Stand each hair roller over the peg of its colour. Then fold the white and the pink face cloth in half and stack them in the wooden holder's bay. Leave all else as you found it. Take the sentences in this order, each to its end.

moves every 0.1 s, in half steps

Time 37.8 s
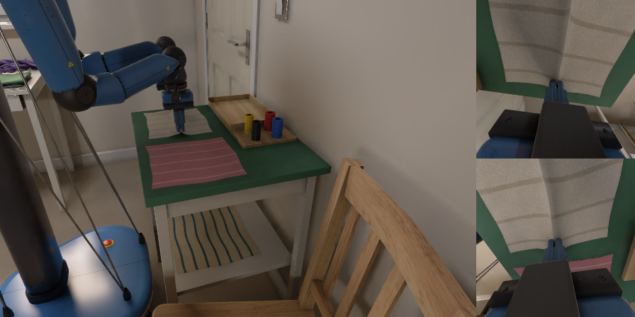C529 R452608495502600500595498531003e404556430 L435608546501600500405501469003e360558518

R524428506508500478500 L522430508508500478500
R530414508510500472500 L528414510508500472500
R538406512510500468500 L536406514510498468500
R550410515510498468500 L548410520512498468500
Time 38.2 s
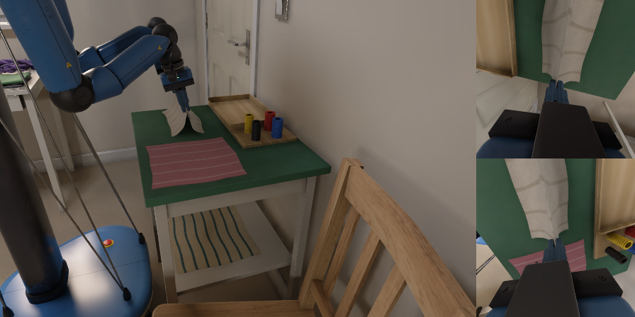C529 R459589497522597507592477531003e403557430 L441589549521597507408522469003e358558517

R564420521510498470500 L562420525512498468500
R584442527508500474500 L582442529510498474500
R598464531506500478500 L596464533508500480500
R606488533504500482500 L602486535506500484500
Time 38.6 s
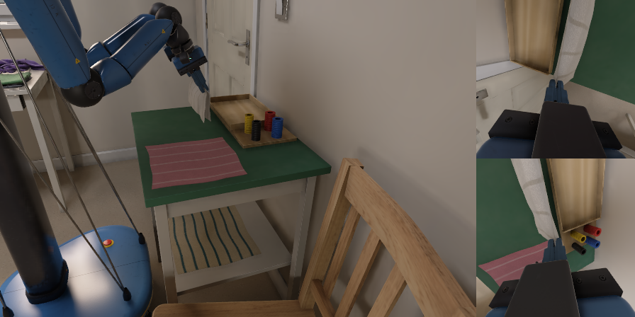C529 R476576502540590514585457529003e408555436 L458576555540590514414543471003e368558521

R606502533504500488500 L602502535504498488500
R604508531504500490500 L602508535504498490500
R602508531504498490500 L602508535504500490500
R602508533504498490500 L602508535504500490500
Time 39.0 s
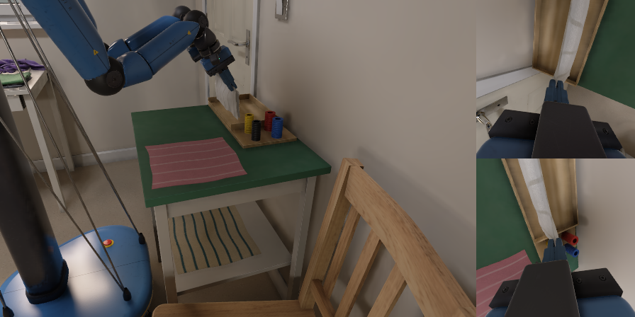C529 R499577510548586517582450529003e420549444 L481577562547587516418550471003e383554527

R602508533504500490500 L602508535504500490500
R600510531502500490500 L598508533504498490500
R594508529502500490500 L590508529504498490500
R574506523504500492500 L572506523504500492500
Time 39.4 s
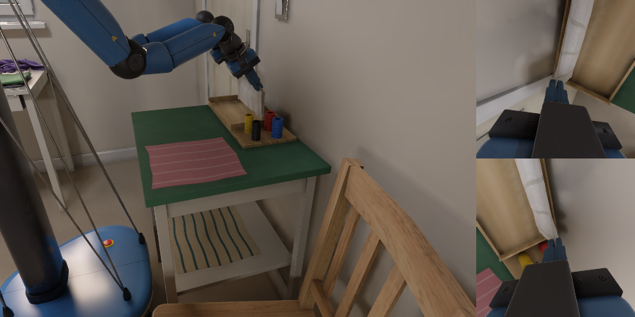C529 R522579517554582518578443528003e432541452 L503579569553583518422556472003e398547532

R552504513 L550504517
R526502506 L526502508502500498500
L506500502
hold
